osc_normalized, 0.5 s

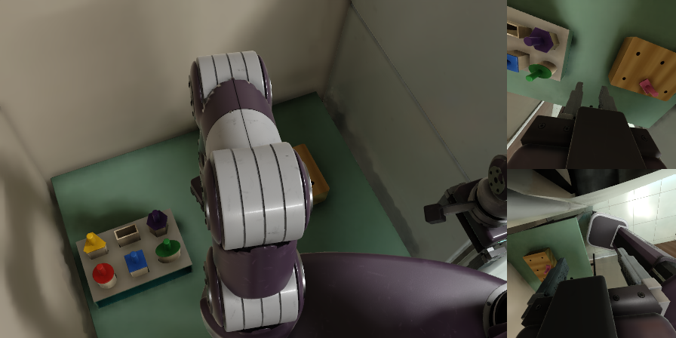R 229 -147 314, 0 0 -100, -91 -42 0, 94. L 321 258 151, 0 1 -100, 58 -81 -1, 32. Base. Camera -141 208 1175, 48 -1 -88, 7 -100 5

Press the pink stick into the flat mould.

[0.002, -0.002, -0.001, 0.000, 0.000, 0.000, -1.00, 0.408, -0.612, -0.058, -0.001, -0.003, -0.314, 0.31, 0.000, 0.000, 0.000]
